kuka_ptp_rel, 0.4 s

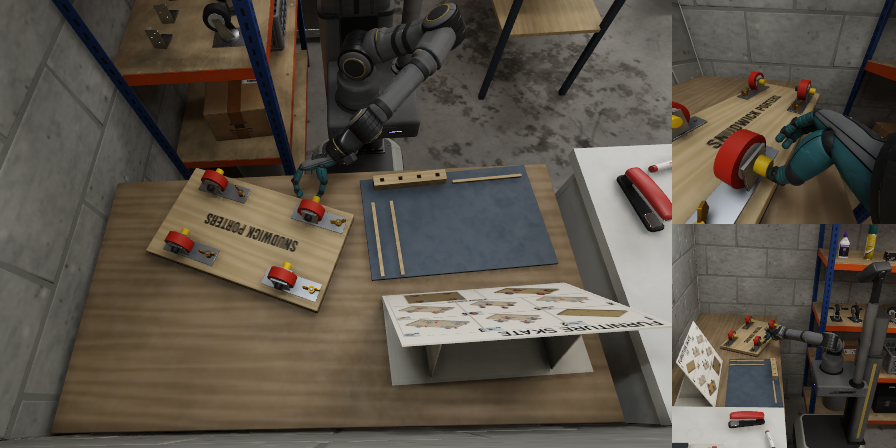R joints -74 58 -94 123 24 27 100, 483 -140 66, 64 -21 -74, -28 -96 3, 32, tips 6 16 104, 20 61 105, 6 61 105. Torso joints 410. Base. Camera 973 -34 890, -44 -4 -90, 1 100 -5

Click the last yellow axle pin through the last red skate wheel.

PTP_REL {A1 -0.45, A2 -0.10, A3 -0.29, A4 0.56, A5 -0.04, A6 -0.20, A7 -0.08}
GRIP(30.3)
SET_thumb({thumb_x 7.5, thumb_y -1.4, thumb_z -1.7})
SET_index({index_x 0.0, index_y 2.3, index_z -0.2})
SET_middle({middle_x -1.1, middle_y 2.8, middle_z -0.1})
